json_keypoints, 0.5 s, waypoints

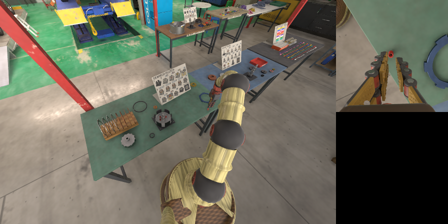R 615 -420 75, -1 0 -100, 98 -17 -1, 15. Base. Camera 50 166 929, 56 -16 -81, -27 -96 0
{"arm": {"points": [616.1, -420.2, 194.5, 597.7, -417.4, 74.7, 632.2, -423.5, 74.3]}, "base": [0.0, 0.0, 0.000]}

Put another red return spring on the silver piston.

{"arm": {"points": [614.0, -418.0, 156.7, 589.6, -413.3, 36.9, 637.0, -421.3, 36.6]}}
